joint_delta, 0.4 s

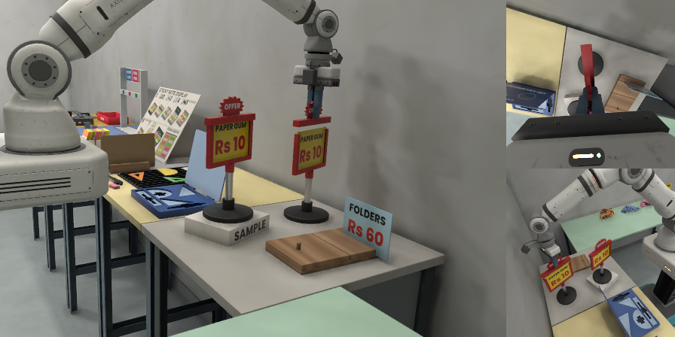R joints 9 44 73 0 64 151, 702 -97 283, -1 0 -100, 35 -94 0, 4. Torso joints 607. Base. Camera -110 -1063 423, 53 82 -23, 84 -54 4

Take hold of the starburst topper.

R501503503501493499501 B500500500
